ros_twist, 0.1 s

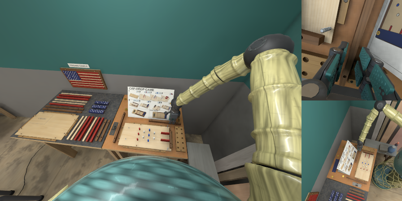R 654 -96 905, 0 0 -100, 100 4 0, 25. Base. Camera 130 12 1685, 69 11 -72, 16 -99 0

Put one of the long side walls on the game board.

twist: {linear: {x: 0.002, y: 0.004, z: -0.034}, angular: {x: 0.00, y: 0.00, z: 0.00}}
gripper: {position: 0.025}
cmd_vel: {linear: {x: 0.000, y: 0.000}, angular: {z: 0.00}}
